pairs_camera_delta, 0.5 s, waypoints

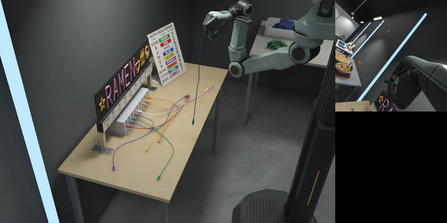R 197 -378 1874, -57 80 17, -64 -30 -71, 0, tips 22 45 128, 25 69 131, 8 54 76, -13 52 68. Base. Camera 2305, 0 -81 -59

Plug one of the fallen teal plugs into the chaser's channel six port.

position x=+0 y=-1 z=+1 thumb thumb_x=+0 thumb_y=+6 thumb_z=-3 index index_x=+1 index_y=-5 index_z=-3 middle middle_x=+0 middle_y=-1 middle_z=+0 ring ring_x=+0 ring_y=-1 ring_z=+0 | base forward=-6 left=+0 turn_left=+2.6
